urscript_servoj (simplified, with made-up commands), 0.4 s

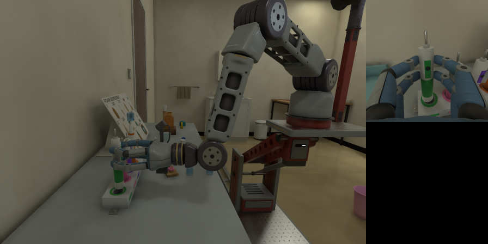R joints 57 67 95 44 -73 79, 505 -720 147, -15 -99 -6, -99 15 -2, 23, tips 18 -20 146, 18 19 147, -18 19 146, -18 -20 146. Torso joints 494. Camera 1013 -575 347, -98 6 -21, 5 100 2
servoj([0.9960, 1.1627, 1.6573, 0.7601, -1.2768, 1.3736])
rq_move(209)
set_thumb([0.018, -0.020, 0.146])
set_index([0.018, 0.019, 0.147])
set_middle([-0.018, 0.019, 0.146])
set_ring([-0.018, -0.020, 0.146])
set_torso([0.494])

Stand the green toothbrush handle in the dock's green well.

servoj([0.9914, 1.1907, 1.6280, 0.7755, -1.3137, 1.3571])
rq_move(239)
set_thumb([0.018, -0.006, 0.141])
set_index([0.018, -0.001, 0.138])
set_middle([-0.018, 0.000, 0.139])
set_ring([-0.018, -0.002, 0.139])
